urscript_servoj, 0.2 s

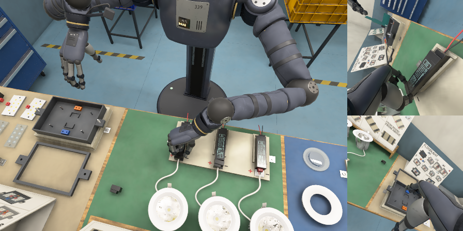R joints 80 59 -51 126 70 -100 57, 473 -239 206, 0 0 -100, 100 0 0, 96, tips 15 -12 123, 21 106 124, 4 106 125, -13 107 122, -28 104 102. L joints 60 41 -59 103 66 -59 -38, 588 107 39, 48 7 -87, -14 99 0, 14, tips 18 -27 124, 18 -66 125, 7 -45 63, -10 -43 56, -22 -42 51. Torso joints 571. Camera 805 193 698, -46 -20 -86, -34 94 -4
servoj([1.3996, 1.0344, -0.8873, 2.1983, 1.2256, -1.7477, 0.9952]) # right
rq_move(0) # right
set_thumb([0.015, -0.012, 0.123]) # right
set_index([0.021, 0.106, 0.124]) # right
set_middle([0.004, 0.106, 0.125]) # right
set_ring([-0.013, 0.107, 0.122]) # right
set_little([-0.028, 0.104, 0.102]) # right
servoj([1.0429, 0.7224, -1.0340, 1.8061, 1.1569, -1.0215, -0.6563]) # left
rq_move(219) # left
set_thumb([0.018, -0.027, 0.124]) # left
set_index([0.018, -0.066, 0.125]) # left
set_middle([0.007, -0.045, 0.063]) # left
set_ring([-0.010, -0.043, 0.056]) # left
set_little([-0.022, -0.042, 0.051]) # left
set_torso([0.571])

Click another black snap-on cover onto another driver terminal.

servoj([1.3988, 1.0316, -0.8895, 2.1919, 1.2231, -1.7461, 0.9917]) # right
servoj([1.0273, 0.7177, -1.0417, 1.7915, 1.1500, -1.0073, -0.6666]) # left
rq_move(254) # left
set_thumb([0.021, -0.054, 0.114]) # left
set_index([0.019, -0.042, 0.115]) # left
set_little([-0.021, -0.042, 0.051]) # left
